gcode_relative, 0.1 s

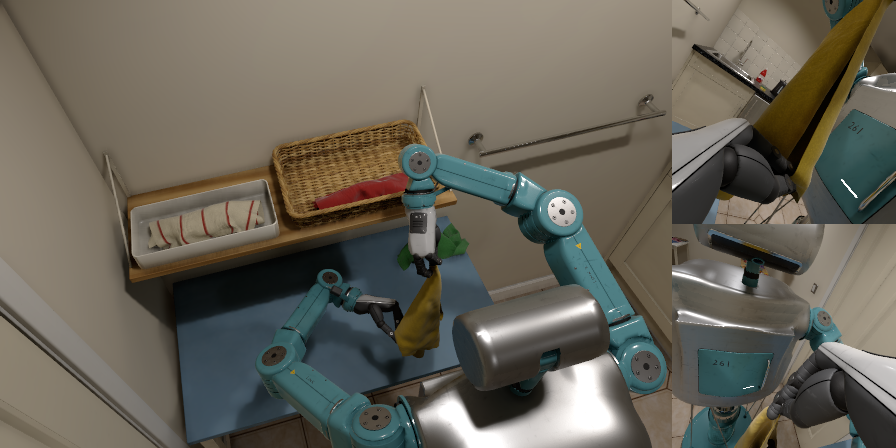R 333 27 510, -20 -29 -94, -82 58 0, 0, tips 9 49 121, 19 34 118, 2 55 129. L 321 95 242, -98 -12 -16, -12 99 0, 0, tips 12 -44 124, 22 -47 125, 3 -48 126. Base. Camera -164 346 1386, 60 -14 -79, -27 -96 -3

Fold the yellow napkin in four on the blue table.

T1 G91 G1 X1.5 Y-2.3 Z-1.7 A0.1 B0.0 C-2.3 S0.0
T2 G91 G1 X1.7 Y2.5 Z1.0 A0.3 B-0.3 C1.7 S0.0
